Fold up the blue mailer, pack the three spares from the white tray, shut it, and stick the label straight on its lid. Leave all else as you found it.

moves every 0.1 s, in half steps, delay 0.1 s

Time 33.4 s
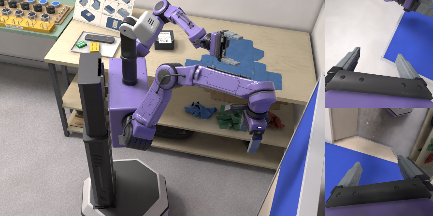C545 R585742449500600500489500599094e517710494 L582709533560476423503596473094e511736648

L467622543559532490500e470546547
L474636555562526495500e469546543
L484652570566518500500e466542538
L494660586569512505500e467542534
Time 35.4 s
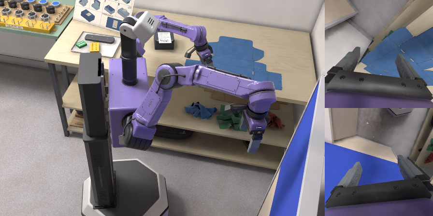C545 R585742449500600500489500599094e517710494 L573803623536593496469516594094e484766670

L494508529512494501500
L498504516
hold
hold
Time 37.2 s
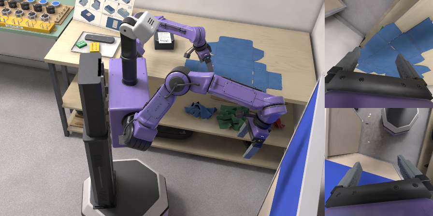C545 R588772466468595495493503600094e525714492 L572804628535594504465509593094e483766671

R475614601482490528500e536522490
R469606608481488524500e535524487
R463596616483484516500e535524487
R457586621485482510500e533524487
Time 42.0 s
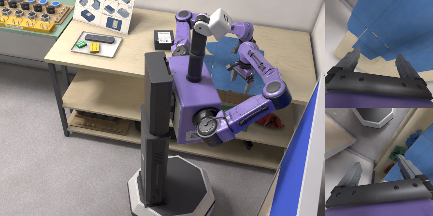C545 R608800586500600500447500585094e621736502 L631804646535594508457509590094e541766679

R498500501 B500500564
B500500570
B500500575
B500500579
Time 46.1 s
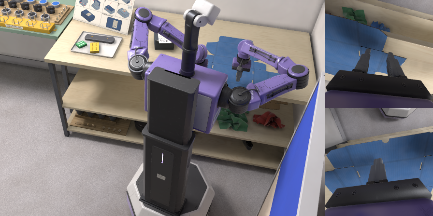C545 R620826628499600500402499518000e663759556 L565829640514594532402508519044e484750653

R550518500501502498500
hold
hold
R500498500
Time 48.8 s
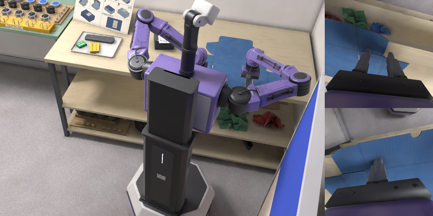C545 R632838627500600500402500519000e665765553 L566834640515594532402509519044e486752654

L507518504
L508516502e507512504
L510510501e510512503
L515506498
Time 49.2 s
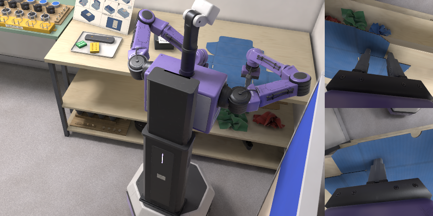C545 R632838627500600500402500519000e665765553 L567836640514594532402508520044e488753655

hold
L508500500
L506492500
L506480500
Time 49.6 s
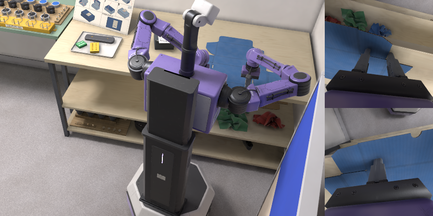C545 R632838627500600500402500519000e665765553 L568837640514594532402508520045e490754655

L511464499495500496500
L517452499491500495500
L526446497487500488500e475494499
L532446497486502484500e470502502
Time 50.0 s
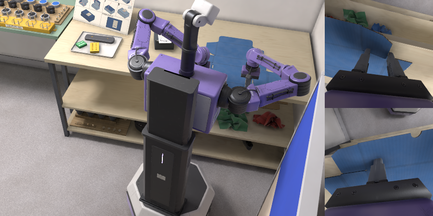C545 R632838627500600500402500519000e665765553 L569831640514594530402509520045e488751654

L538454496485502479500e472510504
L538460496485502479500e476510504
L521470500484502477500e462520504
L497484503486502477500e436528505
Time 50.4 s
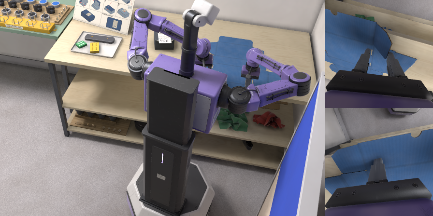C545 R632838627501600500402500519000e665765553 L574822639524595521404520520044e484752654

L466510509486504477500e408546503
L447540512485504479500e395558497
L451564513488502482500e408564494
L466572509493500488500e439556495
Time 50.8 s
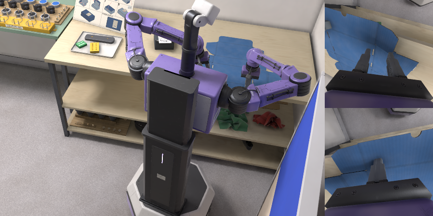C545 R632838627500600500402500519000e665765552 L569824640539592511409536519044e466762654

L493554502498500493500e481538501
Re502512499 L513524498
L524488496
L528462496
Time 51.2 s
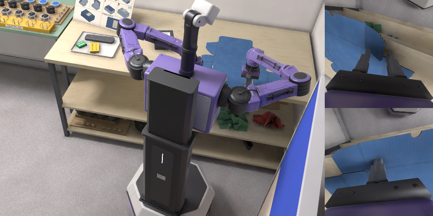C545 R632838627500600500402500519000e665765552 L567832640543590509410541518044e464766654

L535450495495502496500
L543450494491504493500
L552462494487506488500e517502505
L552476492484506485500e515520506
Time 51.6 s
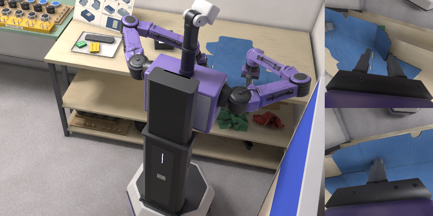C545 R632838627500600500402500519000e665766552 L573825639544589507411542518044e468762655

L541498493482508484500e509528505
L528514498482508489500e501530504
L508526500486508498500e497526503
L491528504490506505484
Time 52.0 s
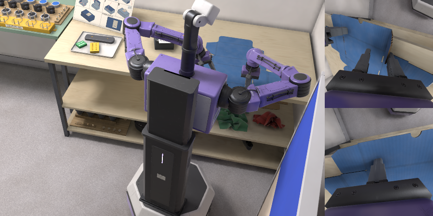C545 R632838627500600500402500519000e665766552 L580823638551586496416551517044e470766656

L477526506496504513500
L473520507499502516500
L482512505502500515500
hold
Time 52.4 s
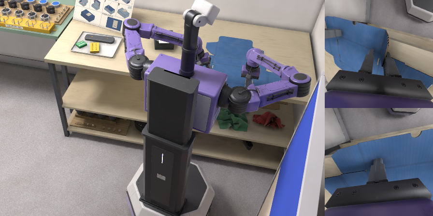C545 R632838627500600500402500519000e665766552 L577827639546588491413547518028e470767656

hold
L501500502500500500472
hold
hold
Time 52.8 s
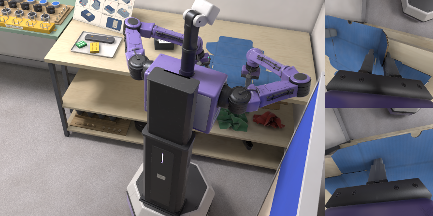C545 R632838627500600500402500519000e665766552 L576828639543590492412543518021e471766656

hold
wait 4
R500490500 L501498502
R496472501 L499496502
R480468503 L489494501501500504500
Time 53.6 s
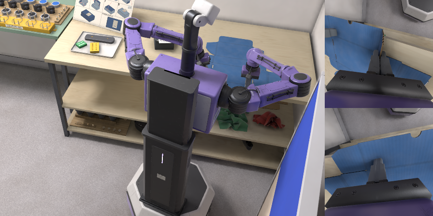C545 R632837627500600500402500519000e665766552 L576828639543590491412544518006e471766656

R460478503 L473494501501500511500
R423490507 L449496502505500520500
R393494511e475482559 L432496505506500529500e483474493
R371494513e466482574 L410496508508500538500e482468491
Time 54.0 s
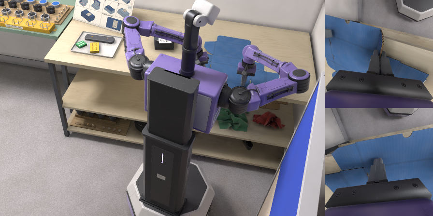C545 R623833628500600500402500519000e664762555 L571827639536593493409537518006e469764655

R372492511e460482576 L400496509508500544500e480464490
R393494509e463484564 L400496507506500543500e485462487
R426498506 L410500508507500540500e489468488
R462512504 L432500505506500531500
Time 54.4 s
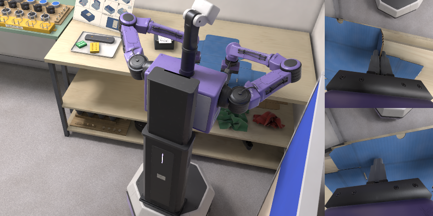C545 R602832631501600500402501519000e657759569 L554826641513599497403513520007e465758653

R485526502 L453502505504498522500
R496532501 L475502501
R500528500 L489502501500500506500
R500522500 L498500499
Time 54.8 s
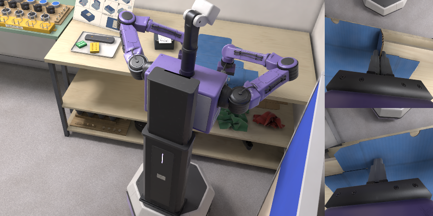C545 R599837631500600500402500519000e655760573 L546826642501600500402501519007e464755652

R500518500
hold
hold
hold
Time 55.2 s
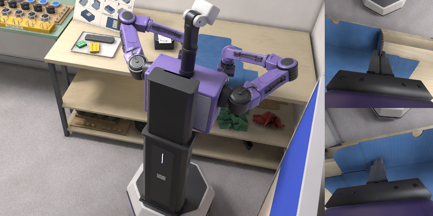C545 R599838631500600500402500519000e655761573 L546826641500600500402500519006e464755652

hold
L518494497499500496521
L533490493497498489500
L543488489497498482500
L542490491495500480500e501516504
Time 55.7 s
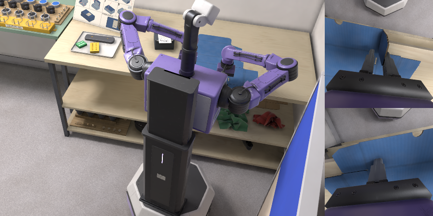C545 R599838631500600500402500519000e655761573 L548825641503600500402503519028e465754652

L541500493496500478500
L543514494494500477500
L541530493496500478500
L539538495496500478500
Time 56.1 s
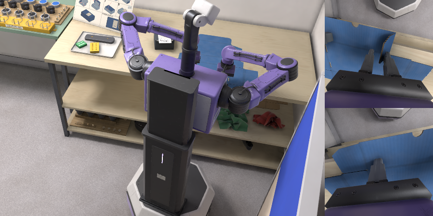C545 R599838631500600500402500519000e655761573 L556825639515599497403516519028e465757653

L530544496
L524546496e516528509
L515540498502500515500e551508512
L509528498506500531500
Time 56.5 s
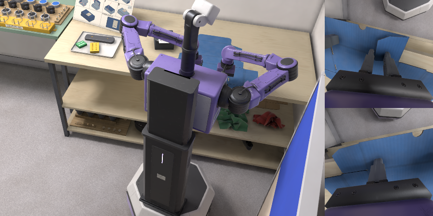C545 R599838631500600500402500519000e655761573 L562832638524597495405525518027e467763655

L504520501507500540500
R504506499 L502518501507500535500
R524488496 L501516502504500524500
R550468492e525492457
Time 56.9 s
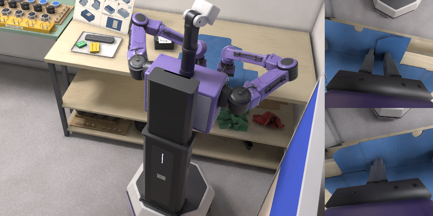C545 R599838631500600500402500519000e655760572 L563836638502600499402502519028e484758656

R592466485e542502427
R623484477e546514411
R643502474e545522403
R640510476e537524407
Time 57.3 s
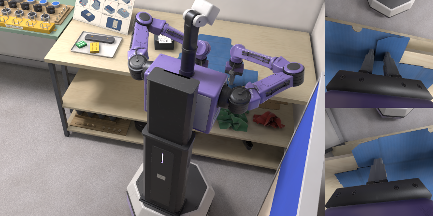C545 R616833627500600500402500519000e663762557 L563836638499600500402499519028e485757656

R592522485
R535534495
R489532503
R475518507
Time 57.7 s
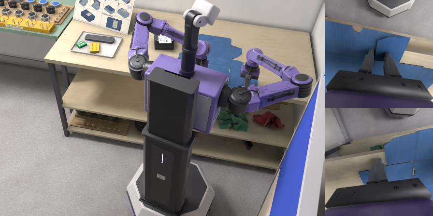C545 R630837625499600500402499519000e665765551 L563836638499600500402499519028e485757656

R479506507
hold
R493492502
R491480502
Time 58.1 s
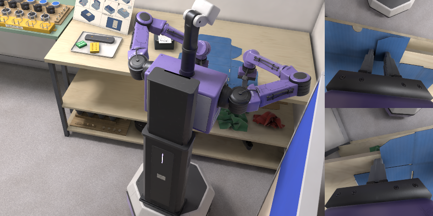C545 R627838625501600500402501519000e665765553 L563836638499600500402499519029e485757656

R487464502
R480452505
R473448507e494480507
R466450509e493482510
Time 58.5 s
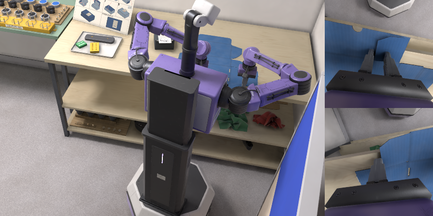C545 R627833625501600500402501519000e665762553 L563836638499600500402499519029e485757656

R460456509
R455464510
R447480512
R442496513
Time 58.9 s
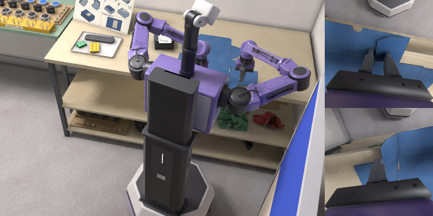C545 R621824626501600500402501519000e663758555 L563836638499600500402499519028e485757656

R438504513
R437506515e479494544
R438516513e482502543
R440526514e479506546
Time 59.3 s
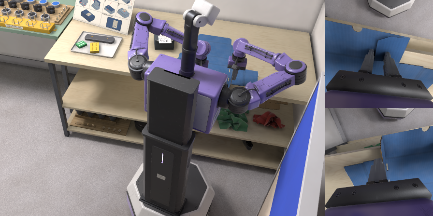C545 R610824628501600500402501519000e659755562 L563836638499600500402499519028e485757656

R449540510e480512542
R457544511e483516537
R467550507
R475548507
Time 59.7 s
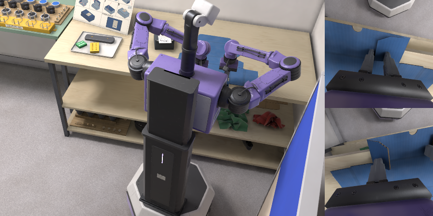C545 R600829630500600500402500519000e656757570 L563836638499600500402499519028e485757656

R486536504
R493522504
R498514501
R499514502
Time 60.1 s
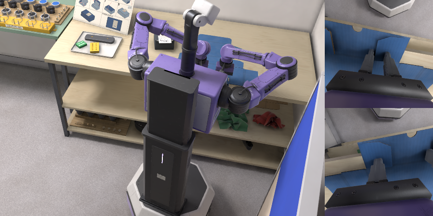C545 R597836631500600500402500519000e654759574 L563836638499600500402499519028e485757656

R499514502
hold
hold
R502484501 L488484505e475498499
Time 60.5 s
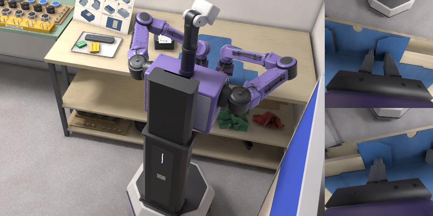C545 R597836631500600500402500519000e654760574 L563836638499600500402499519028e485757656

R506456500 L473456507e458484494
R526434497 L454436510e434474489
R546432490 L441430510e425470485
R566452486 L439434510e426472481
